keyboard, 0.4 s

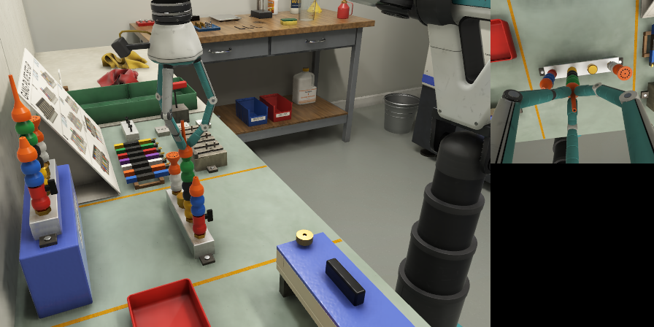R -111 308 667, 0 100 2, 24 -2 97, 6, tips 0 -8 199, 9 5 199, -9 5 199. Base. Camera 510, -1 47 88, 100 1 0

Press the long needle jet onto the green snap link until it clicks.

> d1 f15 x6 thumb 0 -1 1 middle 1 1 0
